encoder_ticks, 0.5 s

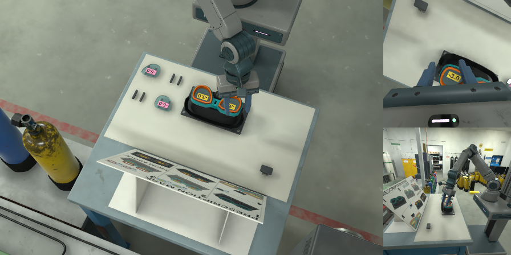R joints 35 40 68 116 123 -41 34, 536 159 111, 26 16 -95, 50 -87 -1, 48. Torso joints 517. Camera 1158 272 1288, -40 -16 -90, -37 93 -1
2444,2502,2818,3370,3450,1585,2439,48,517

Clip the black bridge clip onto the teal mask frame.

2065,2527,2542,3219,3193,1611,3013,48,516
